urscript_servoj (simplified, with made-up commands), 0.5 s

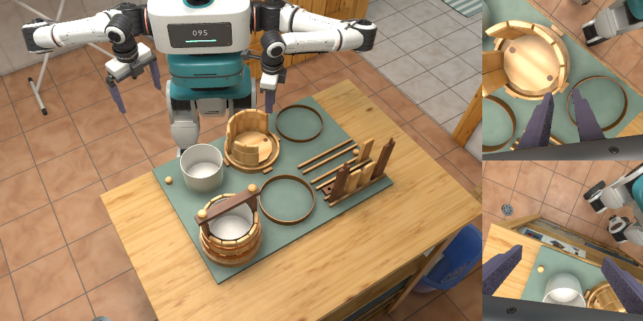R joints 115 49 -81 118 -61 106 31, 340 -190 279, 0 0 -100, -69 73 0, 128. L joints 101 61 -80 134 -72 100 -29, 308 221 186, 0 0 -100, -97 24 0, 30. Torso joints 386. Base. Camera 1320 127 1282, -58 -1 -81, 2 100 -2
right: servoj([2.0068, 0.8519, -1.4101, 2.0564, -1.0683, 1.8478, 0.5419])
right: rq_move(0)
left: servoj([1.7596, 1.0584, -1.3961, 2.3355, -1.2606, 1.7460, -0.5040])
left: rq_move(196)
set_torso([0.386])
set_base([0.000, 0.000, 0.0000])

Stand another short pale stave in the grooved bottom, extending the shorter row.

right: servoj([2.0085, 0.8518, -1.4091, 2.0542, -1.0664, 1.8501, 0.5410])
left: servoj([1.7921, 1.2561, -1.4542, 2.2119, -1.3067, 1.7854, 0.0985])
left: rq_move(190)
set_torso([0.385])
set_base([0.000, 0.000, 0.0001])
